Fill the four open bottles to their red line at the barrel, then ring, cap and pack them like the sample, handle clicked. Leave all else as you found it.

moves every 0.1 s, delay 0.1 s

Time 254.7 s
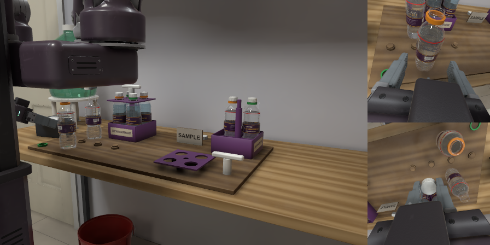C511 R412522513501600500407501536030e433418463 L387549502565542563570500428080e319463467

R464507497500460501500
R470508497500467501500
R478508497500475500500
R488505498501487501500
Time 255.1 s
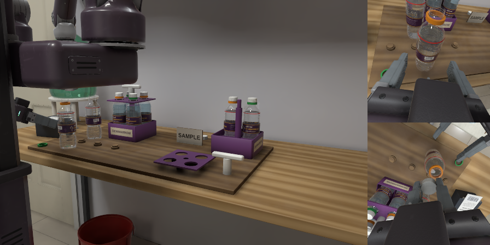C511 R398524513501600500402501481030e426423464 L386549502565542563570500428080e319463467

R496502498501496501500
hold
hold
hold
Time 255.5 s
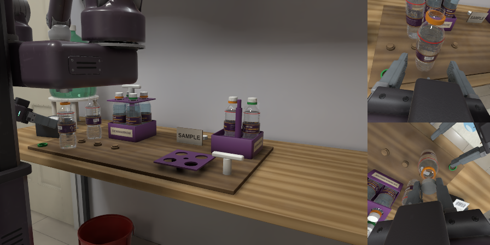C511 R396525513500600501404500474030e425423464 L387549502565542563570500428080e319463467

hold
R501508496500500500507 L508505507
R502515494 L517511517500500500497
R502514496 L520513519
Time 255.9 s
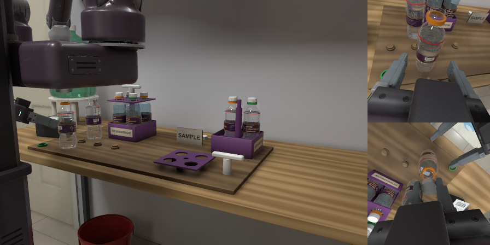C511 R396527512500600500403500474030e425425464 L389551505565542563569500428080e323466477

R501509497 L518511517500499501497
R500507497 L516510515500499501497
R500506497500500500500 L514509512500499500497
R500506497 L508506506500499500497
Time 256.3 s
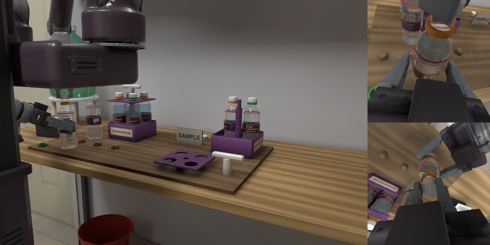C511 R396531512500600500403500474030e424426465 L398555514566543562569500428073e336470496

R500508497 L501503501501499500497
R500507497 L498501498501499500497
R500503498 L498501497500500500497
L498501497500500500497
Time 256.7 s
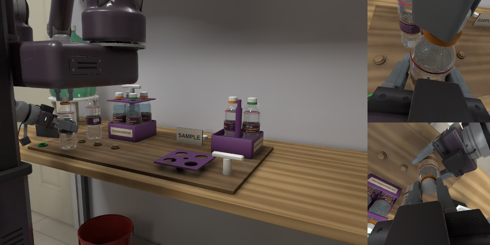C511 R396532511500600500403500474030e424428465 L400556516565542563570500428067e339471498

L498501497500500500497
L498501497500500500497
L499501497500500500497
L499501496500500500497
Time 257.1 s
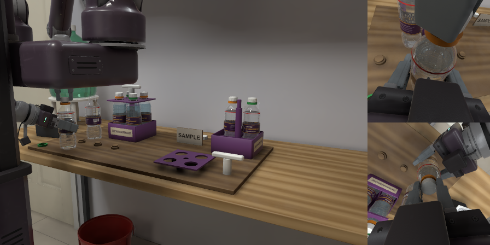C511 R396533511500600500403500474030e424428465 L400556516565542563570500428063e339471498

R500502498500504500492
R501502498500523500500 L499501496499500501497
R501501498500543500504
R500501498500552500500 L499501496500501500497
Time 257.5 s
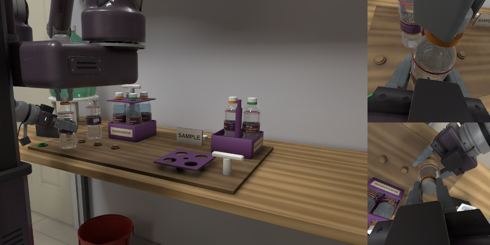C511 R396533511500600500400500497030e424427465 L400556516565543563570500429061e339471499

R500501498500554500500
R500501498500554500500 L499501496500500500497
R500501498500553500500
R500501498500554500500
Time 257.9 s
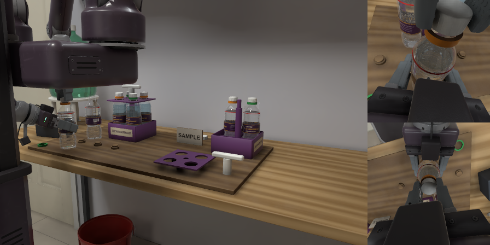C511 R396533511500600500429500571030e424428465 L400556516565542563570500428061e339471498

R500501498500554501500 L499501497500500500497
R500501498500554501500
R500501498500553500500
R500501498500553500500
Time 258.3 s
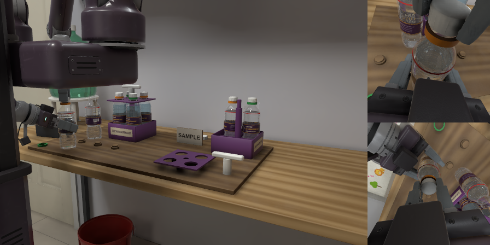C511 R396533511500600500504500600030e424428465 L400556516565542564570501428060e339471498

R500501498501553500500 L499501497499500500497
R500501498501553500500
R500501498500553501500
R500501498500553501500
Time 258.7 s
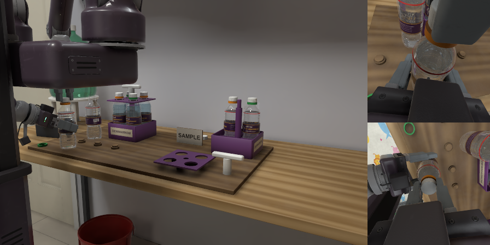C511 R396533511500600500575500566030e424428465 L400556516565543563570500428060e339471498

R500501498501554500500
R500501498501554500500
R500501498500554500500
R500501499500553500500
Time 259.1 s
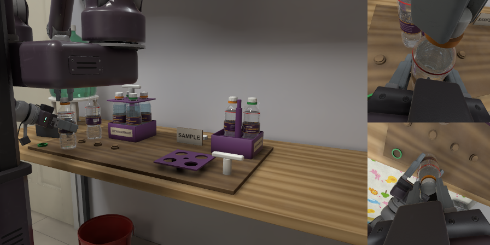C511 R396533511500600500599500490030e424428466 L400556516565543563570500428060e339471498

R500501499500553500500
R500501498501554500500
R500501498501553500500
R500501498500553500500
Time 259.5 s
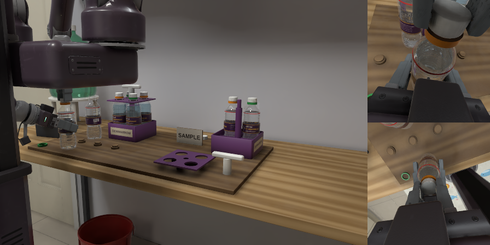C511 R396533511500600500561500421030e424428465 L400556516565543563570500429060e339471498

R500501498500554500500
R500501498500553500500
R500501498500553500500
R500501498500553500500
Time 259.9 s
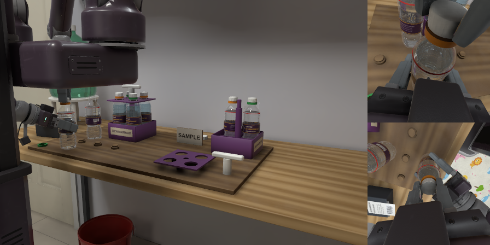C511 R396533511500600500484500401030e424428466 L400556516565543563570500429060e339471499

R500501498500550500500
R500501498500531500500
hold
R500501498500501500500
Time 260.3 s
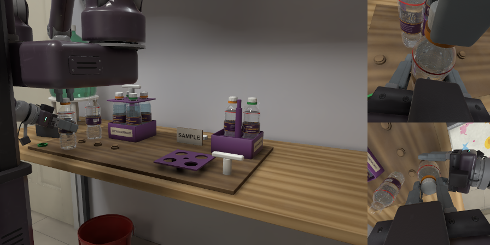C511 R396533511500600500433500426030e424428466 L400556516565543563570500429060e339471499

hold
R500501498500500500510
R500501498500500500508
hold
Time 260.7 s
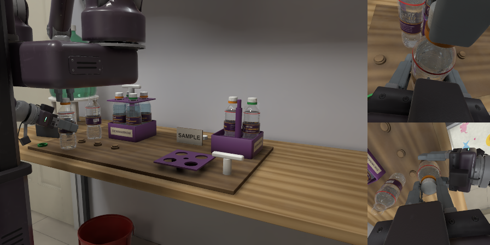C511 R396533511501600500432500426040e424428466 L400556516565543563570500429060e339471499

hold
R500501498500497500500
R500501498500481500500
R501502498500464500500
